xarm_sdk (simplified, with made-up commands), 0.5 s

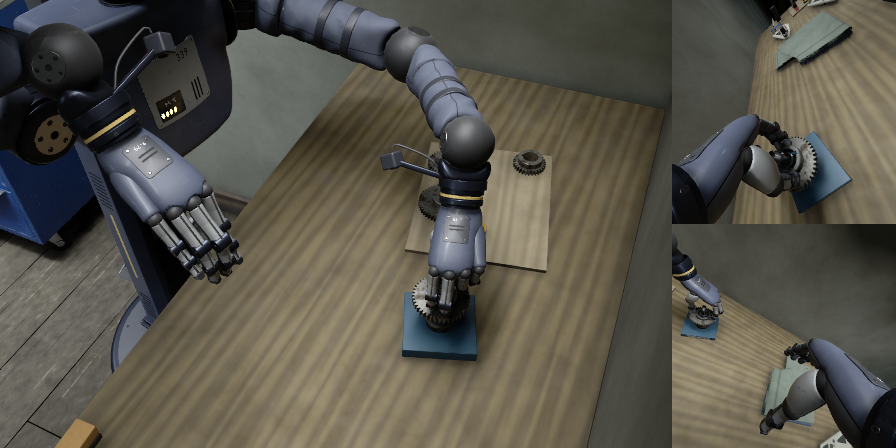R 463 -275 1149, 0 0 -100, 100 0 0, 96, tips 15 -12 123, 21 106 124, 4 106 125, -13 107 122, -28 104 102. L 641 -10 902, 1 0 -100, -43 90 -1, 38, tips 16 -17 124, 25 -70 126, 7 -70 126, -10 -43 56, -22 -42 51. Base. Camera 917 -568 1683, -45 53 -72, 80 60 -5
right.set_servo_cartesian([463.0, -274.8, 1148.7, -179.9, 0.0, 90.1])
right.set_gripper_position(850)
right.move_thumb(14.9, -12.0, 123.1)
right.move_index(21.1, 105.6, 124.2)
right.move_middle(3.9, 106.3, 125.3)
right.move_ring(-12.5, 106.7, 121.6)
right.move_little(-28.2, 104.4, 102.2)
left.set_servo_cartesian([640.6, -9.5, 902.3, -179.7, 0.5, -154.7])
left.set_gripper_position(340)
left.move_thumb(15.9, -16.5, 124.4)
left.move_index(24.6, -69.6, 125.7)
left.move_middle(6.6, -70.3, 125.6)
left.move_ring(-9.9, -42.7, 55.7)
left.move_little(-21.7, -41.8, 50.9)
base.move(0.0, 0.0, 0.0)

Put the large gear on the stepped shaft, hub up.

right.set_servo_cartesian([462.2, -274.8, 1149.0, -180.0, 0.0, 90.1])
left.set_servo_cartesian([639.9, -9.6, 874.0, -179.6, 0.6, -154.6])
left.set_gripper_position(208)
left.move_thumb(18.1, -44.3, 117.4)
left.move_index(22.6, -56.2, 122.2)
left.move_middle(5.6, -56.9, 121.1)
left.move_ring(-10.0, -42.9, 55.4)
left.move_little(-21.3, -41.8, 50.9)
base.move(0.1, 0.0, 0.0)
